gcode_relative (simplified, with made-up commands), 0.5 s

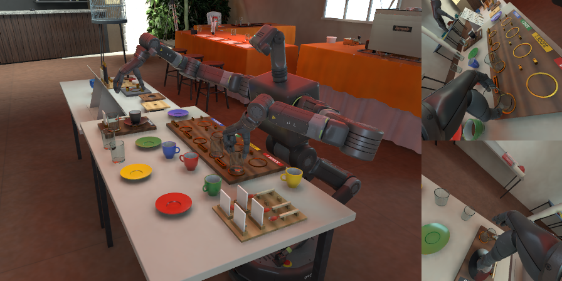R 621 -357 227, 0 0 -100, 100 0 0, 96, tips 15 -12 123, 21 106 124, 4 106 125, -13 107 122, -28 104 102. L 386 182 103, 1 1 -100, -27 96 0, 49, tips 15 -12 125, 24 -75 125, 6 -76 125, -10 -43 56, -22 -41 51. Base. Camera 965 1096 622, -42 -81 -40, -89 45 1

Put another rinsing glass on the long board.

T2 G91 G1 X0.0 Y1.2 Z-4.1 A0.0 B0.0 C0.0 S34.0
